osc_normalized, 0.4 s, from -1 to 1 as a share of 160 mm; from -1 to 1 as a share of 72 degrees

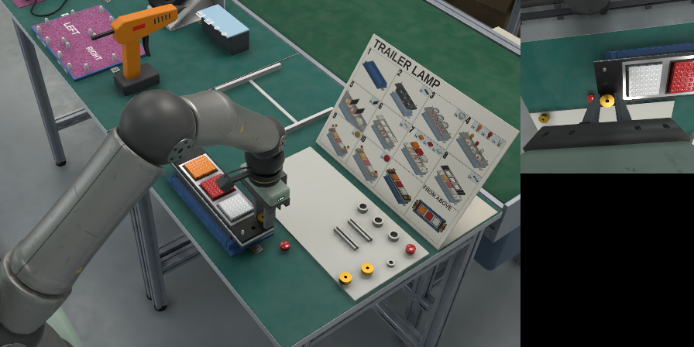R 572 77 80, 0 0 -100, 3 100 0, 24. Base. Camera 36 -634 1089, 42 57 -70, 81 -59 1

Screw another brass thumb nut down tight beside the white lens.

[0.003, 0.002, 0.001, 0.001, -0.001, -0.085, 0.66, 0.000, 0.000, 0.000]
